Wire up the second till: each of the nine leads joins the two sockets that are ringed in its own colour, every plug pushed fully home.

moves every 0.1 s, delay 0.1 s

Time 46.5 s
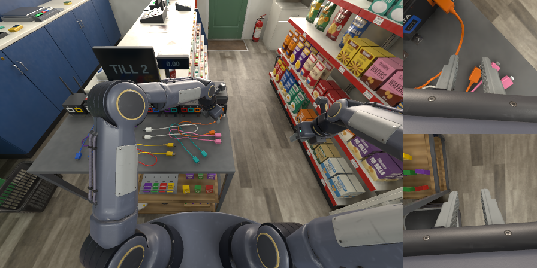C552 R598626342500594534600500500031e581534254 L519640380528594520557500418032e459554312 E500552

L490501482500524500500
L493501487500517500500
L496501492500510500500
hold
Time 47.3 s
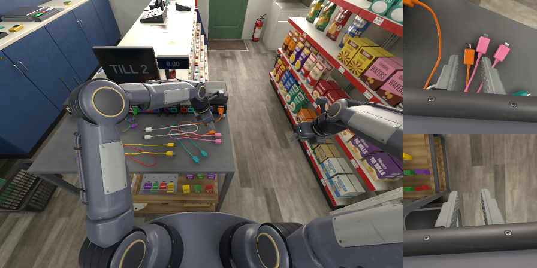C552 R598626342500594534600500500031e581534254 L515641373533594509527500404032e448555313 E500552

L525516506500500500500
L526519506
L519521504
L507520501
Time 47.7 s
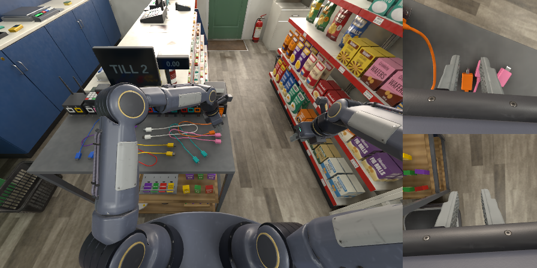C552 R598626342500594534600500500031e581534254 L525648375533594509527499404028e456561318 E500552

L494513498
L485507495
L479507493
L475508492
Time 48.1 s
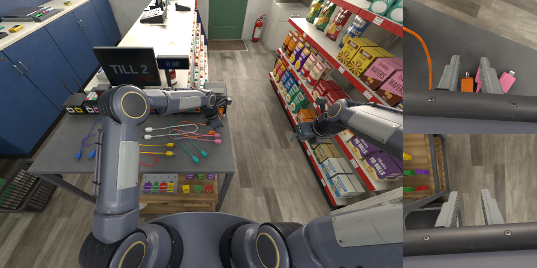C552 R598626342500594534600500500031e581534254 L525652376534593510527500404028e456563320 E500552

L474508492
L476508493
L483509494
L494506496
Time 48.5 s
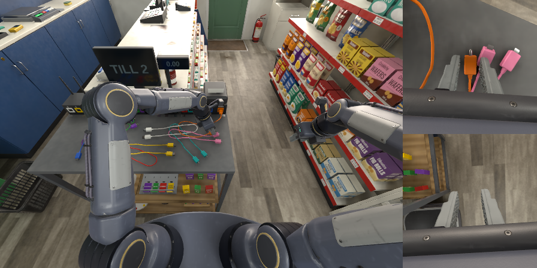C552 R598626342500594534600500500031e581534254 L516652374534593510528500404027e450560318 E500552

hold
hold
L497501497500501502495
L498498497
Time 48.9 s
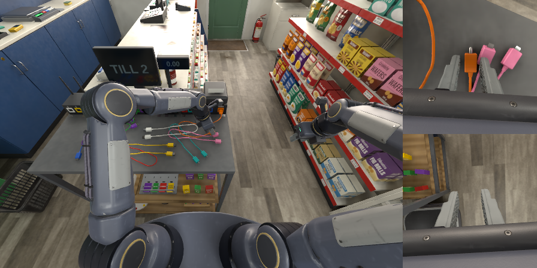C552 R598626342500594534600500500031e581534254 L516652374534593510528500404027e449560317 E500552

L499497498
hold
L499500499500500500500
L498503499
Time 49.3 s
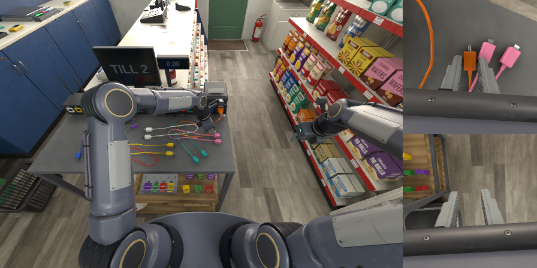C552 R598626342500594534600500500031e581534254 L516652373533594509527500404022e450559317 E500552

L499505499
L499505499
hold
hold
L499497499
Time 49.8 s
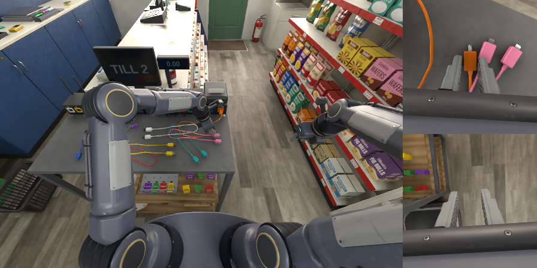C552 R598626342500594534600500500031e581534254 L516653373533594509527500404022e450560318 E500552

L499489499
L500477499501500500503
L500470499501500500510
L499474499500500500500
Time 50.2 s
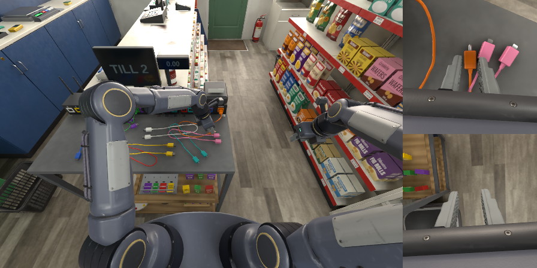C552 R598626341500594534600500500031e581534254 L516648373533594509527500404022e449558316 E500552

L499481499
L500490499
hold
hold
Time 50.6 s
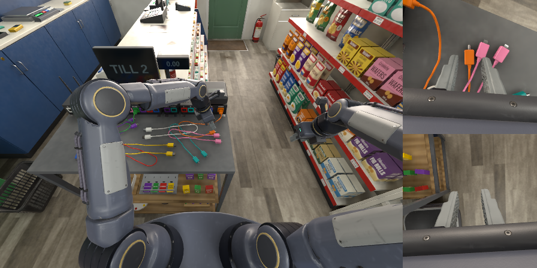C552 R598626342500594534600500500031e581534254 L516640373533594509527500404032e449555313 E500552

hold
L507506502500498500492
L516513506500496500500
L523519508500494500500
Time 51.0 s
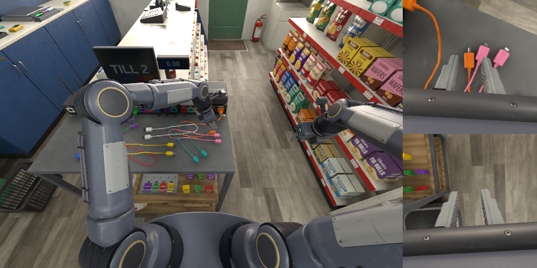C552 R598626342500594534600500500031e581534254 L517641374533594509528500404032e450556314 E500552

L525522508500494500500
L518523506501496500500
L507521502501498500500
L495514498
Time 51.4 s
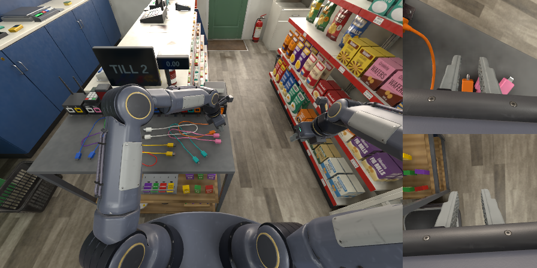C552 R598626342500594534600500500031e581534254 L527650377532594512535500406024e459562318 E500552

L486506494
L482501492
L480500492
L481500492
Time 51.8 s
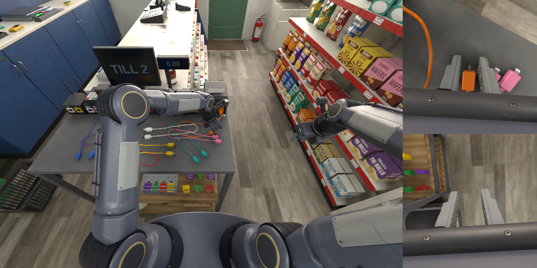C552 R598626341500594534600500500031e581534254 L522655375532594512536500407024e457561318 E500552

L482500493
L489499495
hold
hold
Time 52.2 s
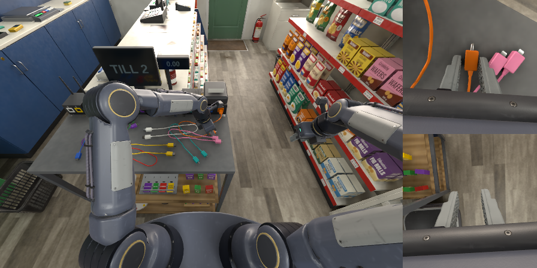C552 R598626342500594534600500500031e581534254 L516655373532594512536500407024e452559317 E500552

hold
L500499499500500500476
hold
L499499499
hold
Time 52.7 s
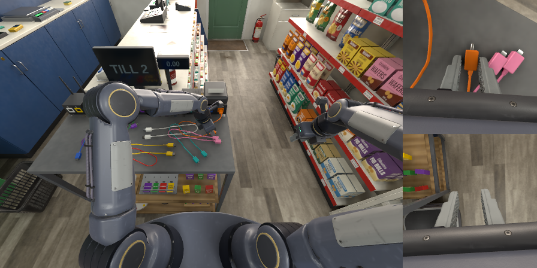C552 R598626342500594534600500500031e581534254 L516655373532594512536500407018e452559317 E500552

hold
hold
L499489499
L499477500500499499500
L497463502500494499500
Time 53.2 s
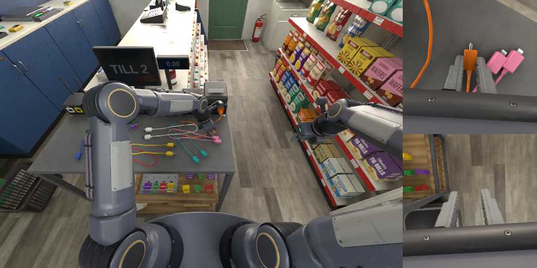C552 R598626341500594534600500500031e581534254 L516653373532594512536500407017e451558316 E500552

L493458505500487500500
L487468511500476501500
L483484515500467500500
L481496517500463500500
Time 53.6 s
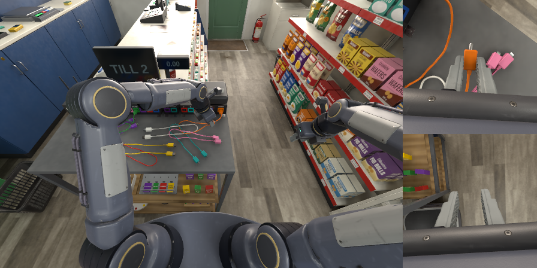C552 R598626342500594534600500500031e581534254 L513638376529594518553500416017e451551309 E500552

L480499517500462500500
L480499518500461500500
L480501517500462500500
L480508519500465500500
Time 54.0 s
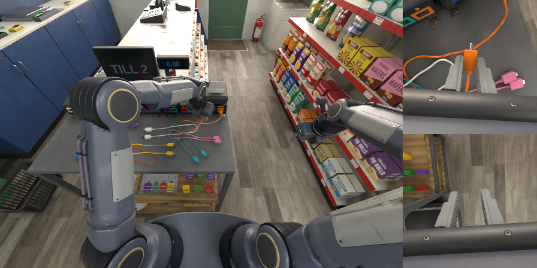C552 R598626342500594534600500500031e581534254 L506638383517594529587500451017e459548305 E500552

L480516521500469500500
L485521518500481500500
L491521512501492500500
L495512505501498500500
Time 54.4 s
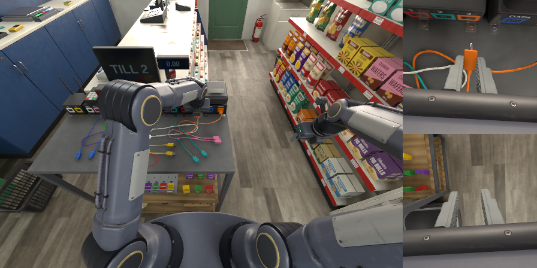C552 R598626342500594534600500500031e581534254 L498644392501594533600500498017e468553309 E500552

hold
L499499499
hold
L499499500
L500500506
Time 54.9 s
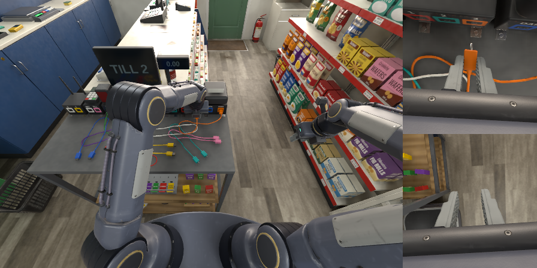C552 R598626341500594534600500500031e581534254 L497647394500594534600500500017e469555310 E500552

L501500513
L500500516
L499500515
L499499514501500500500
